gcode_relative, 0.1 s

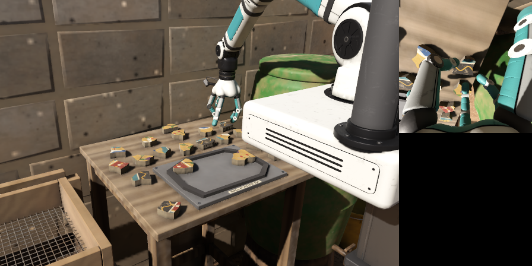R 693 -182 50, 0 0 -100, -64 -77 0, 51, tips 0 -33 147, 112 -36 129, 20 27 147, -20 27 147, -113 -37 129. Base. Camera -282 618 488, 76 -53 -37, -57 -82 1

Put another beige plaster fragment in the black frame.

G91 G1 X0.0 Y0.3 Z-1.8 A0.0 B0.0 C0.0 S50.8
